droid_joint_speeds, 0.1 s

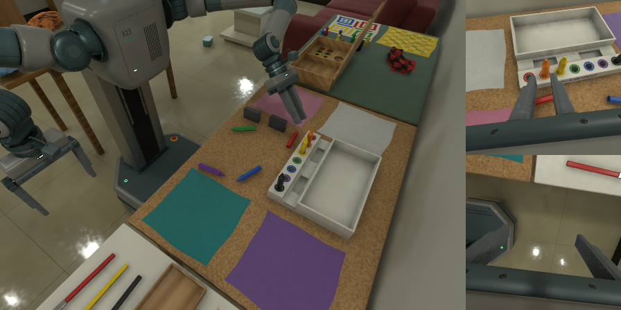R joints 21 118 -28 133 -74 69 -152, 330 -504 140, 0 0 -100, 0 -100 0, 128. L joints 98 38 -104 116 -133 64 -90, 707 117 121, 68 -17 -71, -11 -99 13, 27. Torso joints 572. Base. Camera 891 -577 711, -36 55 -76, 83 55 0

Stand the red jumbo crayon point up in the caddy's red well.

[0.00, 0.00, 0.00, 0.00, 0.00, 0.00, 0.00, 0.00, -0.02, 0.01, 0.16, -0.17, 0.46, 0.04, 0.23, 0.79, 0.000, 0.000, 0.000, 0.00]
